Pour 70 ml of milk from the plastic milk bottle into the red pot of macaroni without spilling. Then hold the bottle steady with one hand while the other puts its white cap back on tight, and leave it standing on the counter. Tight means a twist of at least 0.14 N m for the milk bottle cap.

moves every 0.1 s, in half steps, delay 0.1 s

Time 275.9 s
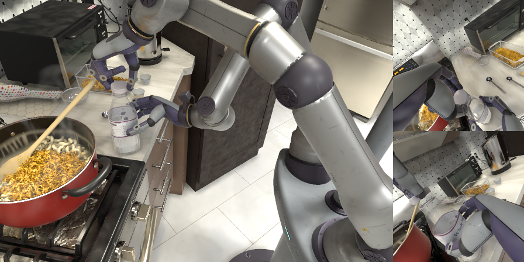C539 R458621404412535467465500594062t517509637i526588638m506587637r485586634 L457589403500600507599501483035t515475637i525424638m505423638r489472570

Rt500512499i500494499 L500502502492504498500
Rt500513499i500493499m499495499r500498500 L500504504492506498500
Ri500494499 L500504502496510500500
Rt500512500i500494500 L500502500498514500500
Rt500510500i501495500 L500502500500516500500
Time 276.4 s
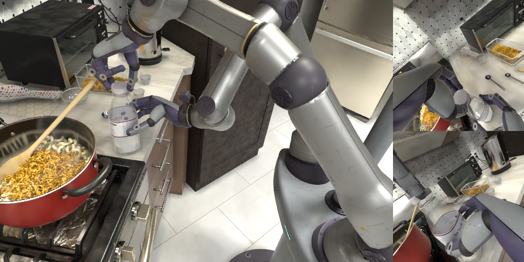C539 R458621404412535467465500594061t517509637i526587638m506587637r485585634 L457590403500600502597500476035t515475637i525424638m505423638r489472570

Rt500508500i501496500m499496499 L500504500500518500500
Ri501496500 L500502498500518500500t502485497m500508497
Ri501496500 L500502500500518500500
Rt500509500i501496500 L500504500500518500500t502483496i500508498m500509497
Rt500510500i501495500 L500502500500518498500t501486497i500506499m500507498
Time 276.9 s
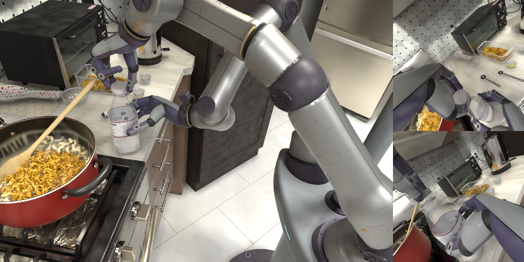C539 R458621404412535467465500594062t517509637i526588638m505587637r485585634 L457590403500600502591501459034t517475637i525424638m505424637r489472570

Ri501495499 L500502500500518498500t501484496i500507498m500508497
Rt500511499i501495499 L500502500500518500500t501482496i500508498m500509497
Ri501495499 L500502500500518500500t501479495i499509498m500510497
Rt500512499i500494499 L500502500500518500500
Rt500511500i501494500 L500502500500518498500
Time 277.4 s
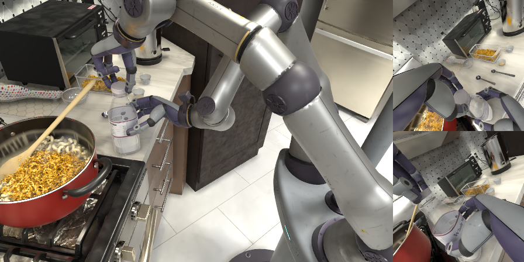C539 R458621404412535467465500594062t517509637i526587638m506587637r485585634 L457590403501600501583500444034t517474637i525424637m505424637r489472570

Rt500509500i501496500 L500502500500518498500
Rt500508500i501497500 L500504500500518500500
Ri501497500m499497500r500499500 L500502500500518500500
Ri501496500 L500502500500518498500
Ri501496500 L500502500500514498500
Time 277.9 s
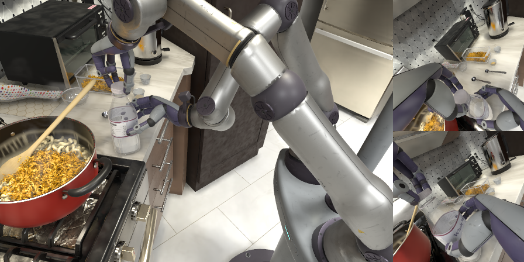C539 R458621404412535467465500594062t517509637i526588638m506587638r485586634 L457590404501600501572500431034t517474637i525424638m505424638r489472570

Ri501495500
Ri501495500 L502504500500502500500
Ri501496499
L500502500
L498502500500498498500
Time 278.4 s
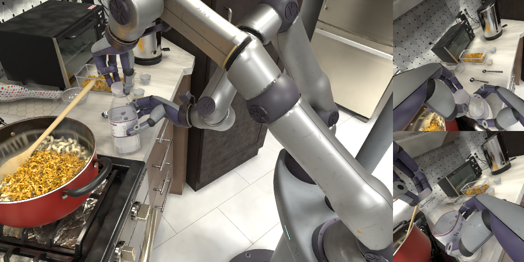C539 R458621404412535467465500594062t517508637i526588638m505587638r485586634 L457590404501600501570500428034t517474637i525424638m506424638r489472570

L498504500500494498500t500480495
Rt500510500i501495500m499496499 L498504500500488500500
Ri501495500 L498502500500484500500
Ri501495500 L498502500500482500500
Ri501495500 L498502500500482500500
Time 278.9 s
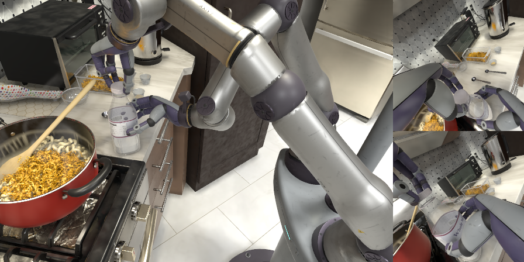C539 R458621404412535467465500594062t517508637i526588638m505587638r485586634 L457590404501600502577500436034t516474637i525424638m505424638r489472570

Ri501495500 L500502500500482500500
L500504502500480500500
L500502500500480500500
L500502500500480500500
L498502500500482500500
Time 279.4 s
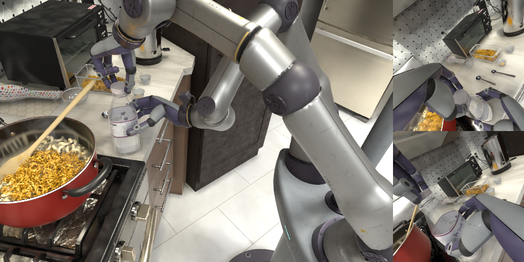C539 R458621404412535467465500594062t517508637i526587638m506587638r485586634 L457590404501600502587500451034t515474637i525424638m506424638r489472570

L500502500500482500500
L500502500500480500500
L500502500500480500500
L500504500500480500500
L500504500500482500500
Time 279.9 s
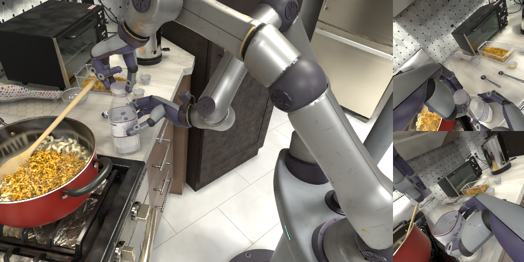C539 R458621404412535467465500594062t517508637i526587638m506587638r485586634 L457590404500600503594501467034t515474637i525424638m506424638r489472570

L500502500500482498500
L498502500500480498500
L498504500500480500500
L500504500500482500500
L500502500500482500500
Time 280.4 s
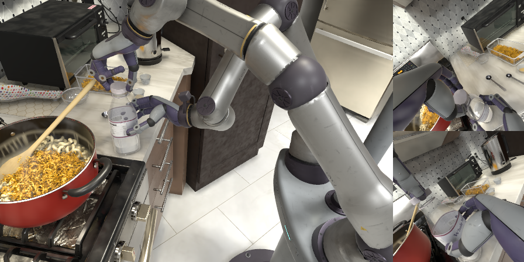C539 R458621404412535467465500594062t517508637i526587638m506587638r485586634 L456590403500600503599500483034t515474637i525424638m506424638r489472570

L500502500500480500500
L500504500500480500500t503480495
L500504500500480500500
L500504500500480500500
L500502500500482500500
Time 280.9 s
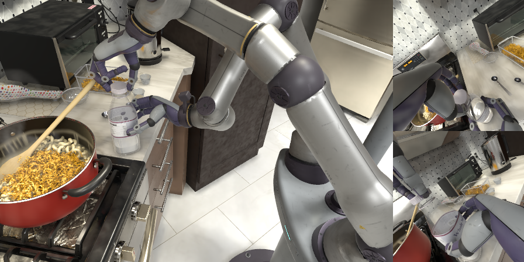C539 R458621404412535467465500594062t517508637i526587638m506587638r485586634 L456590403499600503600501501034t516474637i525424638m505424638r489472570

L500502500500482500500
L500504500500480500500
L500504500500484498500
hold
L498504502500498500500
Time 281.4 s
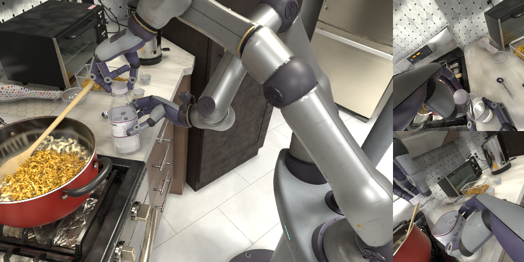C539 R458621404412535467465500594062t517508637i526587638m506587638r485586634 L456590403499600503599500514034t516474637i525424638m505424638r489472570

hold
L500504500
hold
hold
L500504500500502498500
